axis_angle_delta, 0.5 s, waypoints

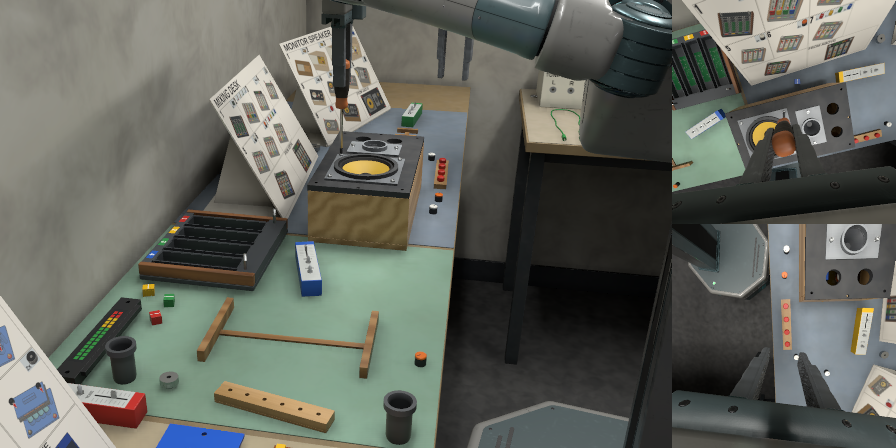R 444 -382 1033, 0 0 -100, 100 0 0, 46. L 609 -68 1076, 0 0 -100, 6 -100 0, 29. Base. Camera 97 1354 1451, 31 -85 -42, -94 -35 1

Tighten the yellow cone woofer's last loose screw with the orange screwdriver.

right position: 0.0 0.0 0.0
left position: 0.0 0.1 2.2; rotation: 0.02 -0.02 1.00 16.7; gripper: 0.0
base: 0.0 0.0 0.0
